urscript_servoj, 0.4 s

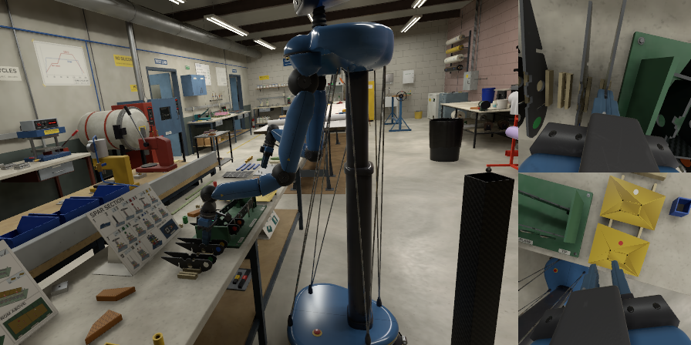R joints 31 -2 120 17 -106 -50, 423 -350 1003, 31 15 -94, 43 -90 0, 26. L joints 13 10 76 3 -74 -13, 526 306 827, 20 0 -98, 0 -100 0, 4. Torso joints 796. Base. Camera -81 1411 1434, 28 -93 -25, -96 -27 -9
servoj([0.5466, -0.0365, 2.0974, 0.3011, -1.8537, -0.8761]) # right
rq_move(185) # right
servoj([0.2202, 0.1666, 1.3254, 0.0448, -1.2904, -0.2293]) # left
rq_move(245) # left
set_torso([0.796])
set_base([0.000, 0.000, 0.0000])

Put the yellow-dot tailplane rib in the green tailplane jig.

servoj([0.2147, 0.1484, 1.4954, 0.0419, -1.4412, -0.2169]) # left
rq_move(255) # left
set_base([0.000, 0.000, 0.0001])
